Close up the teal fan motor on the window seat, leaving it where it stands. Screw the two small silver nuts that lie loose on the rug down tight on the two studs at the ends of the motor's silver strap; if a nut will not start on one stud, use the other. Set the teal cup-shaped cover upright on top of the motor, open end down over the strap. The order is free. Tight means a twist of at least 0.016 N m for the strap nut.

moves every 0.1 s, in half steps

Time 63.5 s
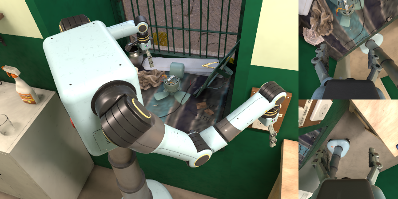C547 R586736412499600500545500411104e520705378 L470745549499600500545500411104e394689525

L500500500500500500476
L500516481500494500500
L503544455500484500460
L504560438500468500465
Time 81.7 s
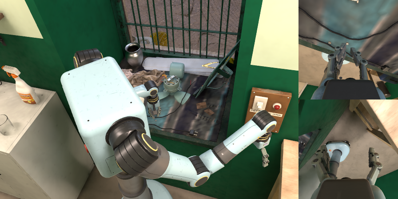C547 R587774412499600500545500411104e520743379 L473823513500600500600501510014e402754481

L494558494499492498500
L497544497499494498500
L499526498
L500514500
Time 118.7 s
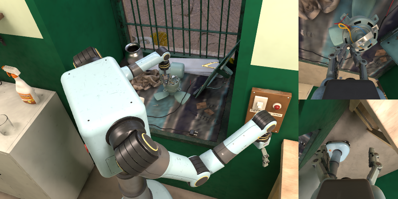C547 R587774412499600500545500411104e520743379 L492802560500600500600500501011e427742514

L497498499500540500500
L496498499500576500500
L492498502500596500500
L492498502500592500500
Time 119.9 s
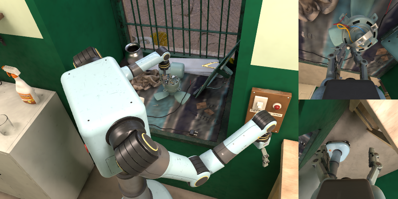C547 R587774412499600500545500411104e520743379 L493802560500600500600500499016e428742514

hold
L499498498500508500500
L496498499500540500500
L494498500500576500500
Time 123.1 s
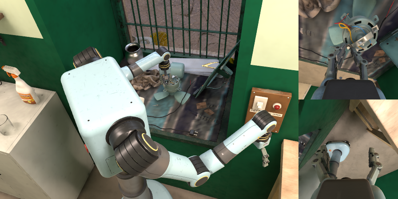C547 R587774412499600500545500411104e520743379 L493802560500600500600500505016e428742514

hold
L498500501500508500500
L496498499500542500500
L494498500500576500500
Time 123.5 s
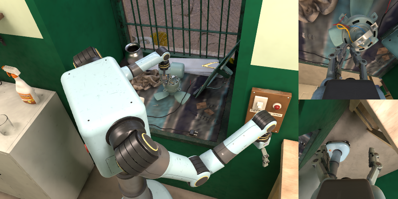C547 R587774412499600500545500411104e520743379 L492802560500600500599500487011e427742514

L492498500500594500497
L494498502500592500500
L496498501500560500500
L498498501500518500506
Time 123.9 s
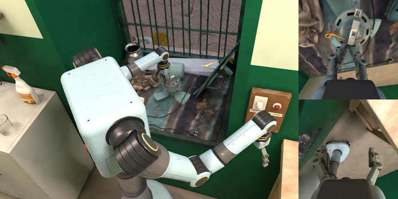C547 R587774412499600500545500411104e520743379 L491802560500600500579500439010e426742515

L502498499500464500500
L505498496500424500500
L507500496500404500500
L508500498500406500500
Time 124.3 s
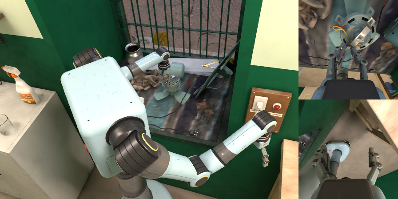C547 R587774412499600500545500411104e520743379 L492802560500600500599500488016e427742514

L504500499500440500500
L500498500500476500493
hold
L498500501500508500500
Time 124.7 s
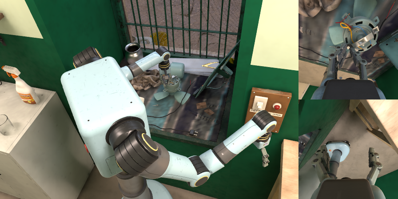C547 R587774412499600500545500411104e520743379 L492802560500600500600500506010e427742514

L497500499500542500500
L494500500500576500500
L492500502500596500500
L493500504500592500500
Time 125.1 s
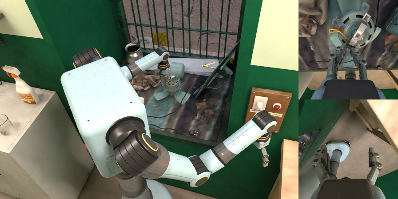C547 R587774412499600500545500411104e520743379 L491802560500600500592500462010e426742515

L496500501500560500500
L500500500500516500506
L502500499500464500500
L505500496500424500500
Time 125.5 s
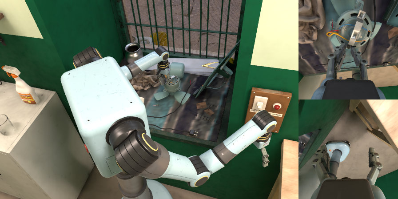C547 R587774412499600500545500411104e520743379 L491802560500600500589500454016e426742515

L507500496500404500500
L508498498500406500500
L504498501500440500500
L500500500500478500493
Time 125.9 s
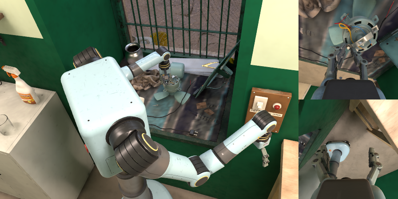C547 R587774412499600500545500411104e520743379 L493802560500600500600500506016e428742514

hold
L497500499500506500500
L496498499500540500500
L494498500500576500500
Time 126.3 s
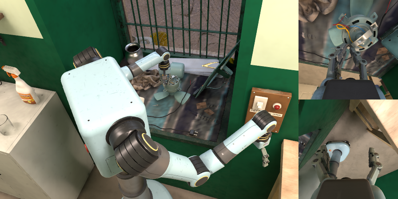C547 R587774412499600500545500411104e520743379 L492802560500600500599500487011e427742514

L492498502500596500500
L492498502500592500500
L496498501500560500500
L498498501502518499505
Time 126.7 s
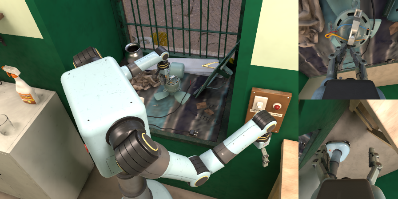C547 R587774412499600500545500411104e520743379 L491802560500600499580499440010e426742515

L501498497500464500500
L505498496500422500500
L508500498500404500500
L508500498500408500500
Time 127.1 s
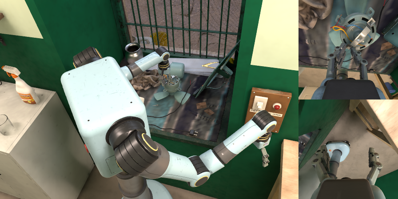C547 R587774412499600500545500411104e520743379 L492802560500600500599500487016e427742514

L504500499500440500500
L502500499500476500493
hold
L498498501500508500500
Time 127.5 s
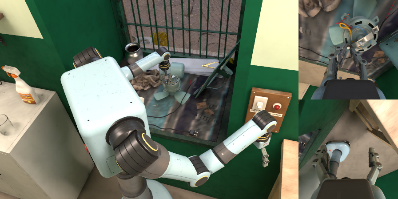C547 R587774412499600500545500411104e520743379 L493802560500600500600500506011e428742514

L496498499500540500500
L494498500500576500500
L492498500500596500500
L492498502500594500500
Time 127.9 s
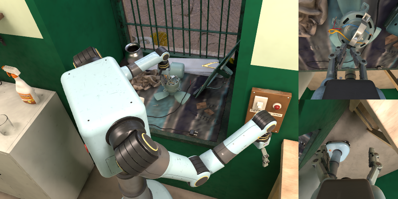C547 R587774412499600500545500411104e520743379 L491802560500600500589500454011e426742514

L494498502500560500500
L498498501500516500505
L501498497500464500500
L505498496500424500500
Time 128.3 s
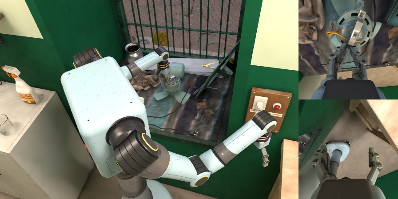C547 R587774412499600500545500411104e520743379 L491802560500600500589500454010e426742515

L508498498500404500500
L508498498500406500500
L504500499500440500500
L500500500500476500500
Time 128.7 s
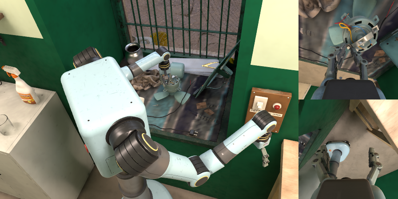C547 R587774412499600500545500411104e520743379 L493802560500600500600500505016e427742514

L500500500
hold
hold
hold
L498500501500500500493
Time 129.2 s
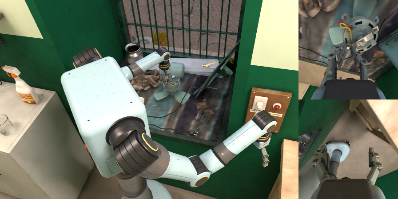C547 R587774412499600500545500411104e520743379 L493802560500600500600500506016e428742514

hold
L498500501500508500500
L498500501500540500500
L496500501500576500500
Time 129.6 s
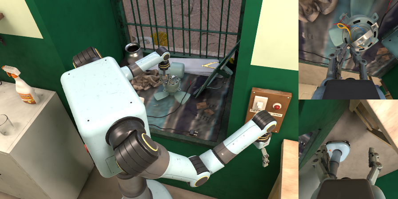C547 R586774412499600500545500411104e520743379 L492802560500600500599500488010e427742514

L494498502500596500500
L495500504502594499500
L497498503502560499500
L498498501500518500506
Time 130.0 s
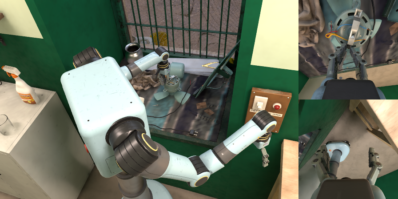C547 R587774412499600500545500411104e520743379 L491802560500600500580500439010e426742515

L504498499500464500500
L506498498500424500500
L507500496500404500500
L506500498499406498500
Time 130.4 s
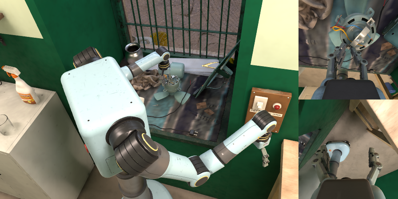C547 R587774412499600500545500411104e520743379 L492802560500600500599500488016e427742514

L504500499499440498500
L500500500500478500493
hold
L499500498500506500500
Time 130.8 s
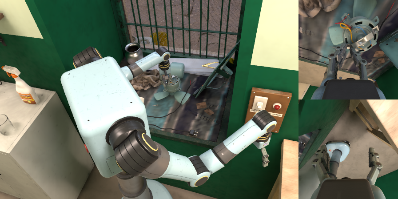C547 R587774412499600500545500411104e520743379 L493802560500600500600500505011e428742514

L497498499500540500500
L494498500500576500500
L492498502500596500500
L492498502500592500500
